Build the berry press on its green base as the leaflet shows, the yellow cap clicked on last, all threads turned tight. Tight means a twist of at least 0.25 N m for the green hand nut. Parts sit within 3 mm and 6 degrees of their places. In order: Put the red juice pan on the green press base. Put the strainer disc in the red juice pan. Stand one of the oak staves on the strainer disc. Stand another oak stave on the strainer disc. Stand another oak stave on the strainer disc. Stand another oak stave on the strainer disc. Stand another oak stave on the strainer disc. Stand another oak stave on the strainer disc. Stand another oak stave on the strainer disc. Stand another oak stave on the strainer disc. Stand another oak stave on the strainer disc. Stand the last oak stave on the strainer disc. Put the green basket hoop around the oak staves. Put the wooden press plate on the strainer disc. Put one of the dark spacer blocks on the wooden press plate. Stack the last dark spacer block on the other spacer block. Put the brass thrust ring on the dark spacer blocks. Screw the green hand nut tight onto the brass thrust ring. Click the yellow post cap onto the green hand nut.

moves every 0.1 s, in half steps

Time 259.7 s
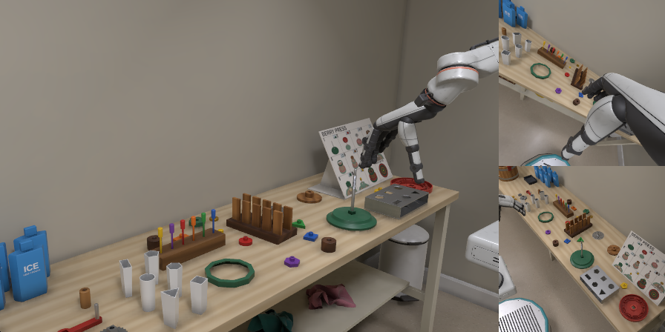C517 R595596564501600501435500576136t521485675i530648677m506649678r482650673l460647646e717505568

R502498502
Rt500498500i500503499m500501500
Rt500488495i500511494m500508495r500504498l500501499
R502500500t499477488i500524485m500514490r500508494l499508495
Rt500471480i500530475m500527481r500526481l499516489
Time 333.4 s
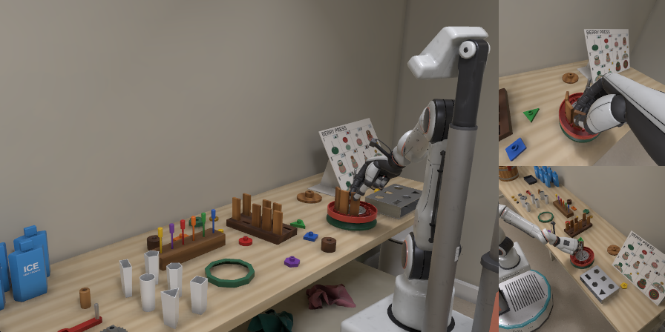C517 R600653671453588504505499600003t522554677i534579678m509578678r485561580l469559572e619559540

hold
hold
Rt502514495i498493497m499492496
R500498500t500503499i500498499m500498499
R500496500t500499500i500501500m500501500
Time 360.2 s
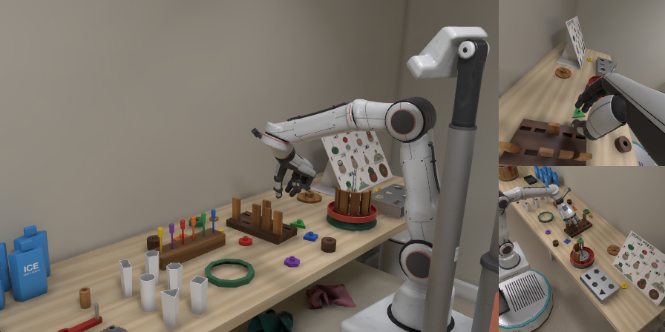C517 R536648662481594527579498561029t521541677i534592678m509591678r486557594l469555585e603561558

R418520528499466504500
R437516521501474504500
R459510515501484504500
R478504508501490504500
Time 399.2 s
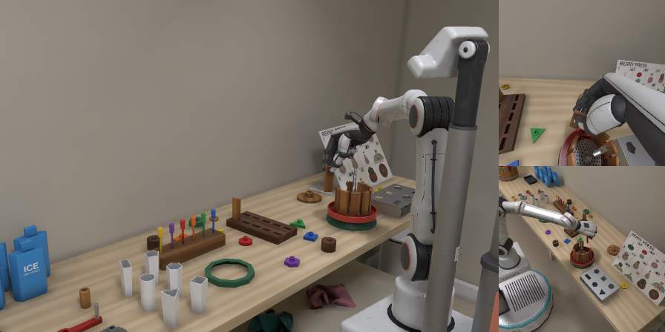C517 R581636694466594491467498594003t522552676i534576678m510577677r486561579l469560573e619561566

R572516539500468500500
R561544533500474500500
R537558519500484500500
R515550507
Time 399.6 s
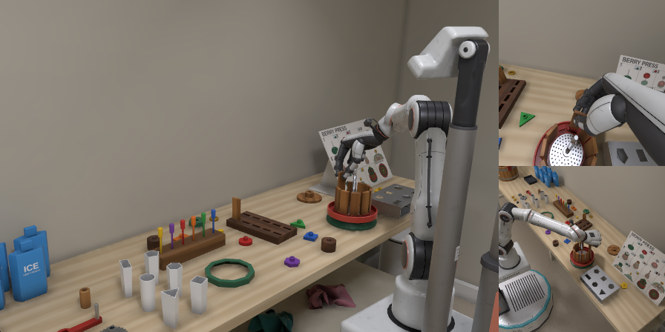C517 R592645700468593485452498588003t522552676i534576678m510577677r486561579l469560572e623566581

R502528498502498500500
R501510496
hold
R498498498
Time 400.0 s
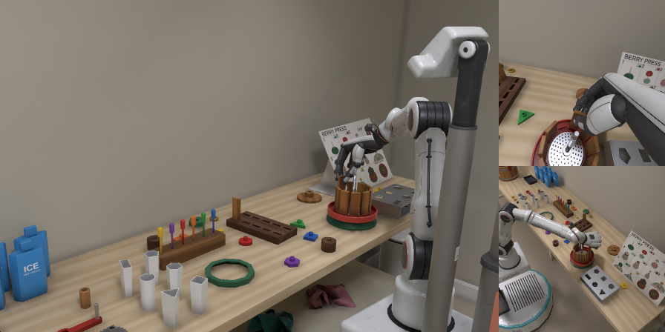C517 R592647700468593485451497587003t522552676i534576678m510577677r486561579l469560572e623567582

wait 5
R498498498
hold
hold
hold
R503500496
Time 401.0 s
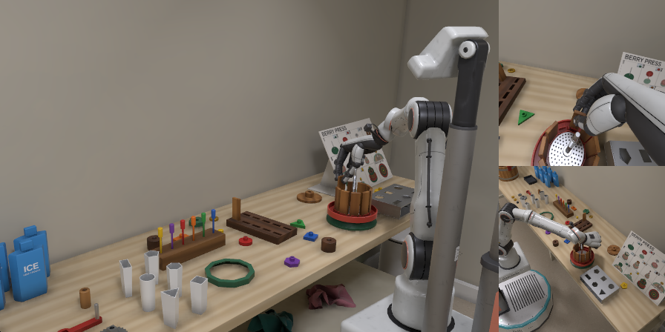C517 R592647700468594485451497587003t522552676i534576678m510577677r486561579l469560572e623567582

R507502495
R507504495
R505504497
R503504496
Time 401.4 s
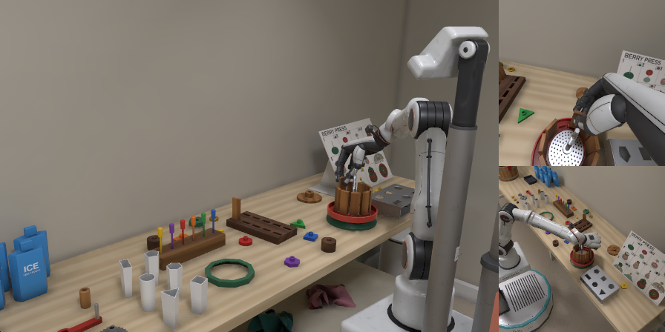C517 R593648699468594485451497587003t522552676i534576678m510577677r486561579l469560572e623567582

R500506498
R500508498
R498508498
R500508498
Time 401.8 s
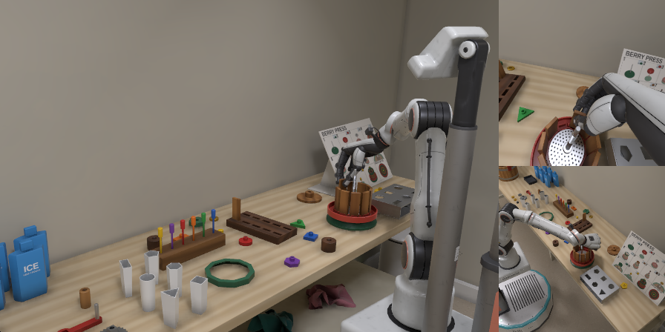C517 R593650699468594485451497587003t522552676i534576678m510577677r486561579l469560572e624567582

R500510498
R500510498
R500510498
R500508498
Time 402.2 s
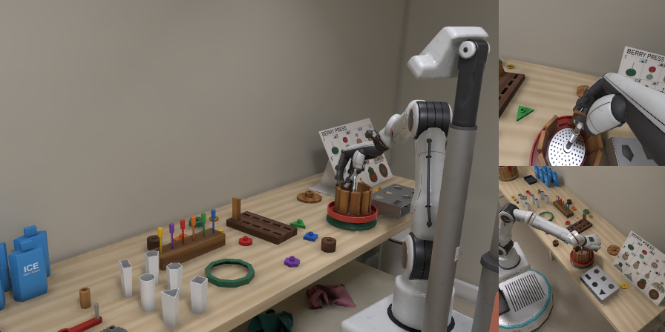C517 R593653699468594485451497587003t522552676i534576678m510577677r486561579l469560572e624567583

hold
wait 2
Rt501512497i498494498m499494498
R500496498t500501500i500499500m500499500
Rt500499500i500501500m500501500
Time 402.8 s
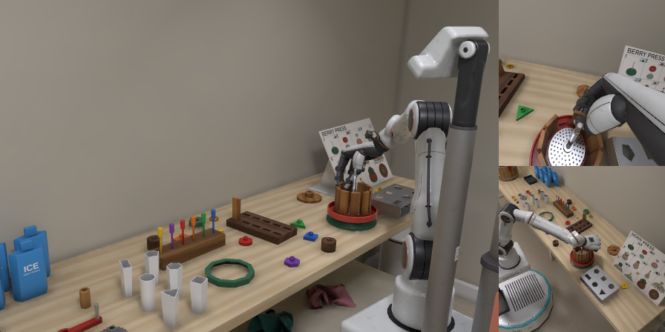C517 R593653699468594485451497587005t522551677i534577678m510577678r486561579l469560572e624567583

R498494498t500499500i500501500m500502500
Rt500499499i500502499m500502499
R500496498t500498499i500503499m500502499
R500496498t500492500i500510500m500509500r500499502l500499502
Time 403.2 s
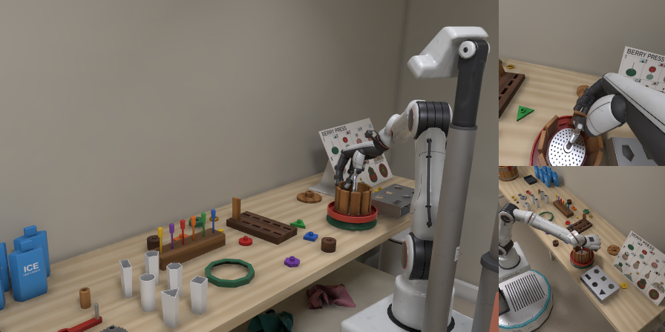C517 R593653699468594485451497587009t522549676i534579677m510580677r486561579l469560572e624567583

R500492498t500490500i500512500m500512500r500497509l501497507
R500476498t500494500r500498506l501498504
R500454498t500499500i500505500m499504500r500496506l501498507
R494428497500502500500r500497505l501499506
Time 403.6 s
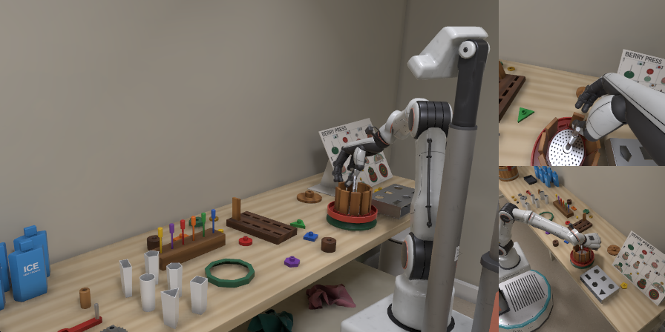C517 R593648699468593485452497587029t521541676i534591678m509591677r486558587l469557579e623567581

R483412493500506500500
R456420484500514502500r500500503
R429440475500524502500r500501502l500500501
R412474470499530504500r500501502
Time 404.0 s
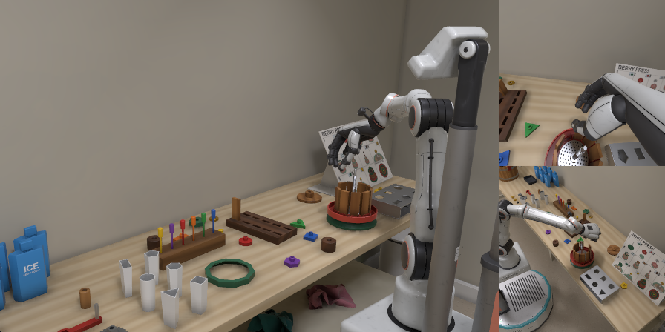C517 R584632697466593488461497592029t521541676i534592678m509591677r486556592l470556584e621563572

R404502469499534504500
R402520468499534504500r500501501
R408522469501532504500
R416522471501530504500
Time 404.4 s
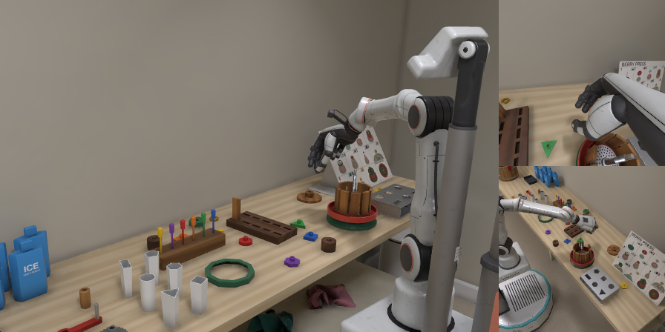C517 R564634691461592497485497599029t522541676i534592678m509591677r486557593l469556584e617560560

R425520474499528504500
R429518477499526504500
R433518478500524502500
R437516478500522502500
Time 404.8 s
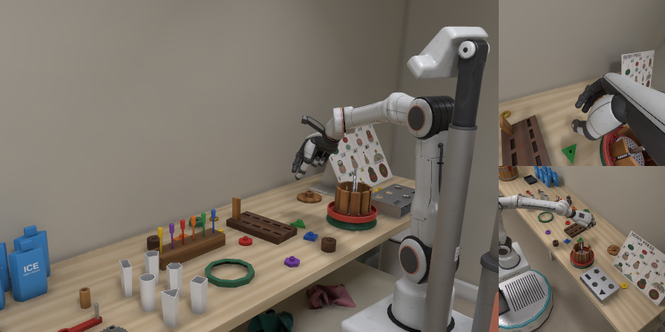C517 R548639686460591505505497600029t522541676i534592678m509591677r486557593l469556584e615560556

R436516480499522504500
R436516480499522504500
R433516478499524504500
R431518477499526504500
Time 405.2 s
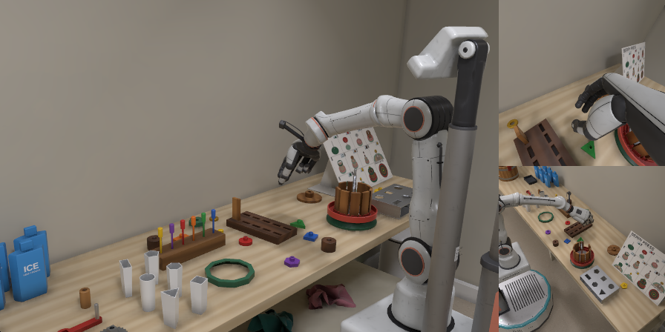C517 R534642682459591512521497598029t522541676i534592678m509591677r486557593l469556584e612560557

R419522475499530504500
R407522473499532504500
R402524470499534504500
R402526470499534504500
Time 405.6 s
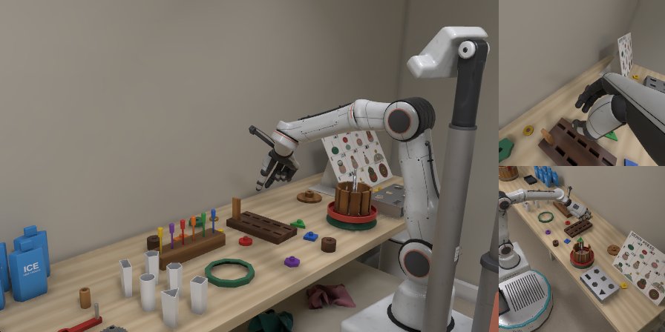C517 R515647677461590521544498590029t521541676i534592678m509591677r486557593l469556584e601563563

R406526471499532504500
R415522475499528504500
R435516478499522504500
R460510487499514504500
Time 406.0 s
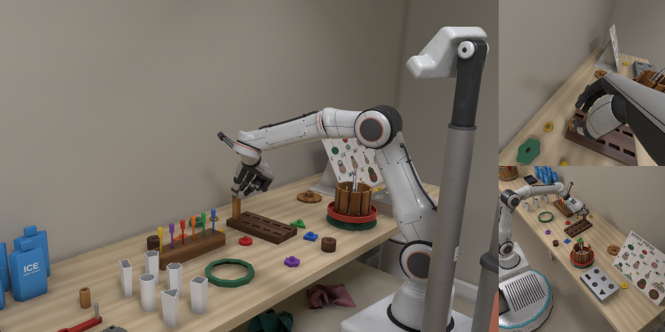C517 R498652672464589529561499579029t522541676i534592678m509591677r486557593l469556584e585569568

R483504493
hold
hold
hold
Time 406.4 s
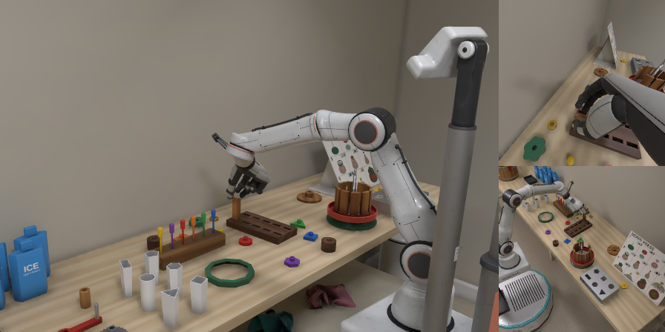C517 R494653671464588531565500576029t521541676i534592678m509591677r486557593l469556584e583570569

R502498500500500500500
hold
hold
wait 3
R504496501
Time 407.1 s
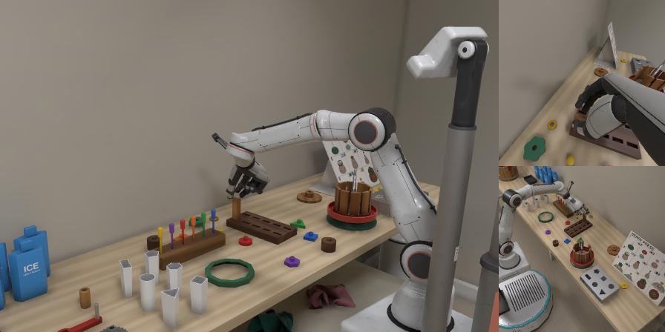C517 R494653671464588530565500576029t521541676i534592678m509591677r486557593l469556584e583570569

R506496503
hold
hold
R502502500i500501500
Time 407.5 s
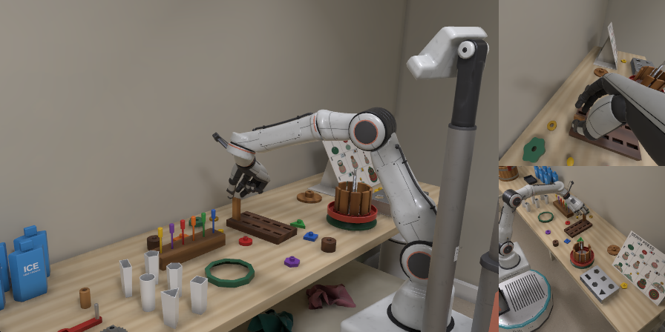C517 R494653671464588530565500576029t521541676i534592678m509591677r486557593l469556584e583570569

R507514505t500504500i500496500m500496500
R513526508
R509532508t500504500m500496500
R504530503t500504500i500496500m500496500
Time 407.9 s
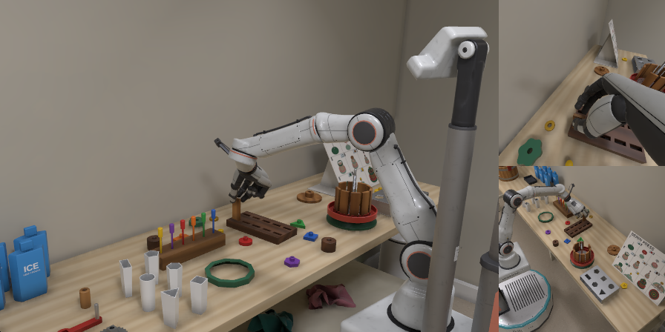C517 R495659673464588530565500576020t522546676i534588678m509587678r486557593l469556584e582571570

R502520498i500496500m500496500
R502506498t500504500i500496500m500496500
R502500498t500504500i500496500m500496500
Ri500496500m500496500
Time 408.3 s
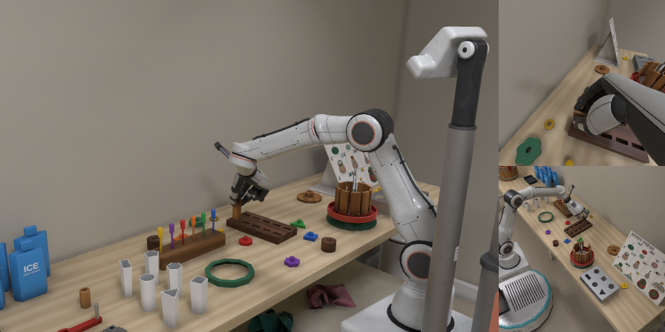C517 R495661673464588530565500576010t522551676i534583678m509582678r486557593l469556584e582571570

Rt499504500i500496500m500496500
Rt499504500i500496500m500496500
Rt500499500i500495500m500499500
Rt500504498i499498499m500498499
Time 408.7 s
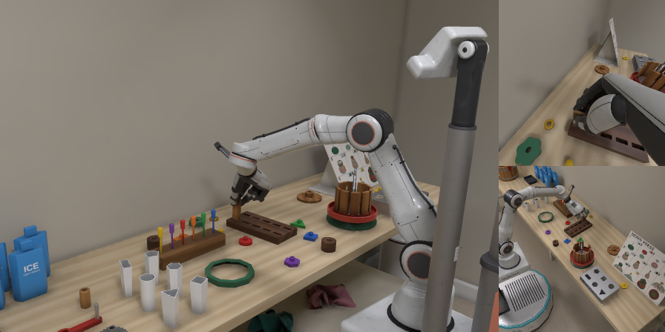C517 R495661673464588530565500576007t521551677i534578678m509579678r486557593l469556584e582571570

R502494500t501513496i498496498m500495497r500500497l501500497
R502476500t502522493i498494497m499491496r500500496l501501496
R504450501t502522492i498491496m499491495r500500496
R509422504500502502500i498490496m499490495r500500496l501501496
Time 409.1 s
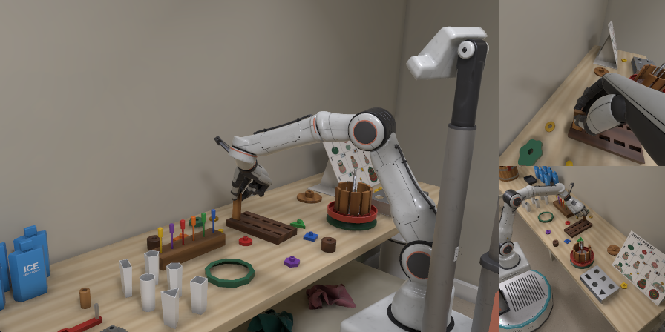C517 R496654673464588531565500576003t521554676i533579677m508579677r486557589l470557580e583571570

R521406510500508502500r499500496
R544418526500518500500t502520493r499501496l500501497
R566444542500528498500r500501496l500501497
R580470555500536498500
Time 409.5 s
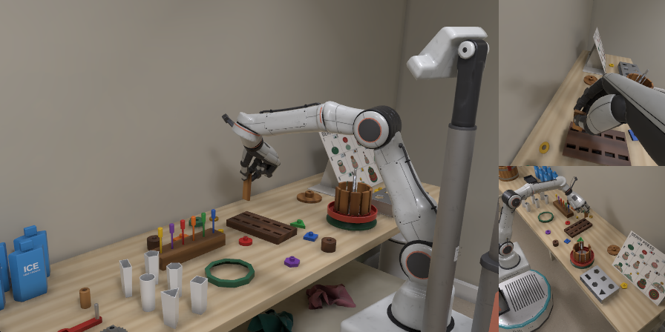C517 R504639678468588535574500568003t521554676i533579677m508578677r486558585l470558577e586569570

R585488556500538498500r500501496l500501497
R586498554500538498500
R588498550501540496500r499501497l500501497
R591496545501540496500
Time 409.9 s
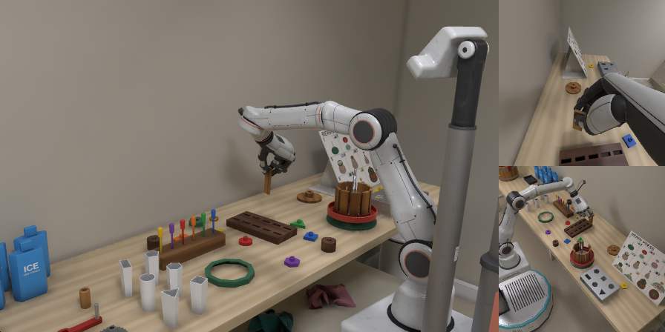C517 R525637692482589543591499541003t521554676i533579677m508578677r486559580l469559573e585572576

R591498535501540496500r499502499
R595498525500540498500
R594498517501540496500
R596496507501540496500
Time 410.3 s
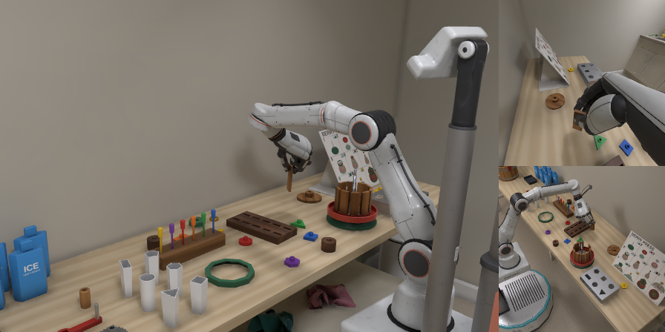C517 R546637697496589546599497514003t521554676i533579677m508578677r485560580l469560572e586574581

R596498497501540496500
R602498488501540496500
R601498482501540496500
R601498480501540496500
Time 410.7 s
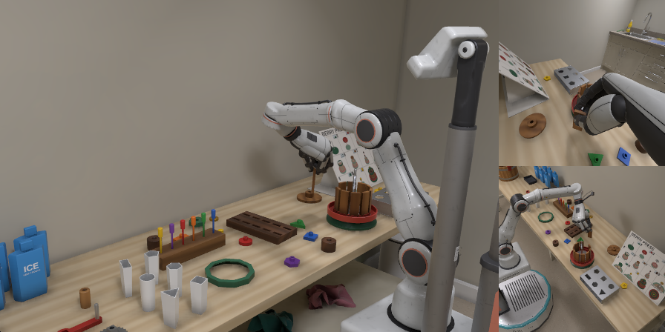C517 R565636695509588546599496488003t521554676i533579677m508578677r485560580l469560572e590573583

R599502479499538496500
R587528481498534498500
R570550486498528498500
R540556491498516498500
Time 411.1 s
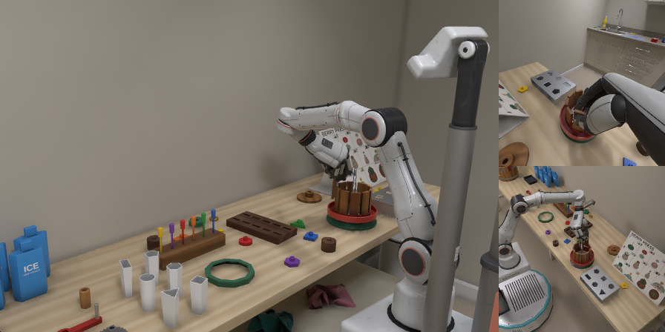C517 R584641691520588543594496465003t521554676i533579677m508578677r485560580l469560572e594573585

R517548495498508498500
R503526496
hold
hold
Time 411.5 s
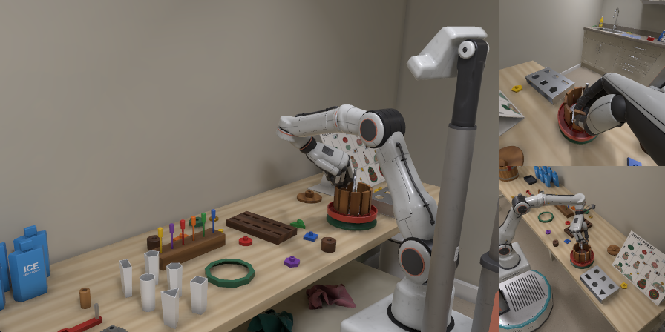C517 R586648691523588541592495462003t521554676i533579677m508578677r485560580l469560572e593574587

R502498498
hold
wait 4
R500500498
hold
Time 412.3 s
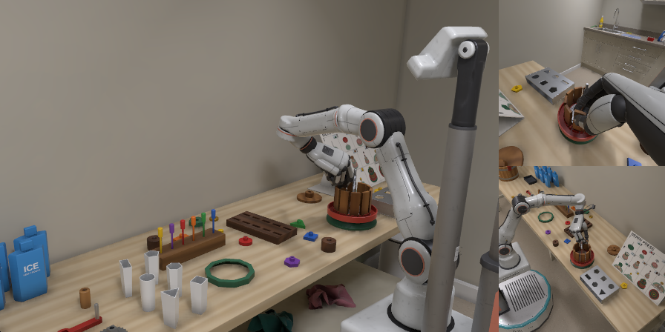C517 R586648691523588541592494462003t521554676i533579677m508578677r485560580l469560572e593574587

R500498498
hold
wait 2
R504498501
R508496503
